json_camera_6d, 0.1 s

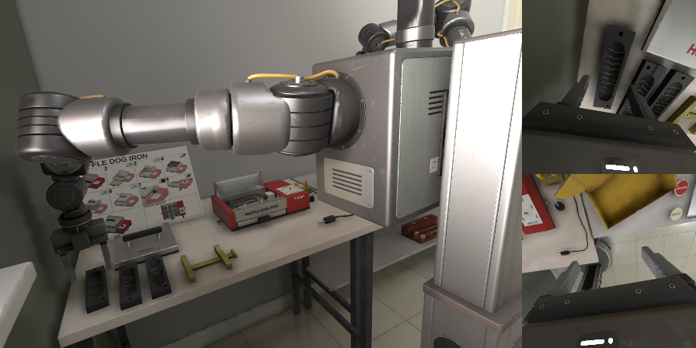R 396 -201 1082, 9 96 27, 87 -21 45, 110. L -429 241 728, 9 96 27, 86 -22 46, 68. Base. Camera 452, -9 -96 -27
{"right": {"position": [0.396, -0.201, 1.082], "rotation": [-0.493, -0.197, 0.847, 0.865, -0.212, 0.455], "gripper": 0.110}, "left": {"position": [-0.429, 0.241, 0.728], "rotation": [-0.504, -0.192, 0.842, 0.858, -0.218, 0.464], "gripper": 0.068}, "base": [0.000, 0.000, 0.000]}

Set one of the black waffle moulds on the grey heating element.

{"right": {"position": [0.396, -0.201, 1.082], "rotation": [-0.493, -0.196, 0.847, 0.865, -0.211, 0.455], "gripper": 0.110}, "left": {"position": [-0.428, 0.243, 0.729], "rotation": [-0.503, -0.193, 0.843, 0.860, -0.214, 0.464], "gripper": 0.068}, "base": [0.000, 0.000, 0.000]}
